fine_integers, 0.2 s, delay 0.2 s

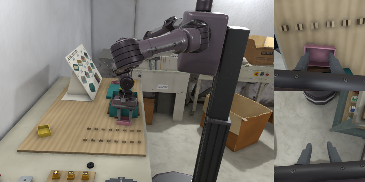R 360 -636 73, -16 25 -96, 84 55 0, 38. L 353 183 31, 0 0 -100, 100 10 0, 45. Base. Camera 85 1108 592, 21 -90 -38, -97 -25 6
35980,-63597,7267,-13667,-25256,-2069,3757,35332,18252,3071,-21077,-23268,57,4548,0,0,0

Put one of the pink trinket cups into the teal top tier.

35968,-63568,7289,-13665,-25254,-2067,3757,36019,16777,10419,-20729,-23642,27,4858,-8,-24,1
